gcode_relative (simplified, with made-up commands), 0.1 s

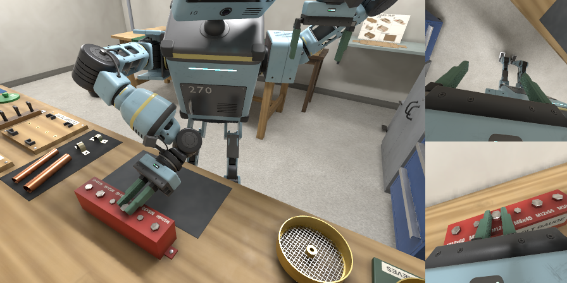R 650 -153 82, 77 -54 -34, -57 -82 1, 21. L 323 287 352, 0 0 -100, 0 -100 0, 110. Base. Camera 968 60 504, -81 -5 -58, -8 100 2

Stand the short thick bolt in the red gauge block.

T1 G91 G1 X0.0 Y0.0 Z0.0 A0.0 B0.0 C0.0 S31.7
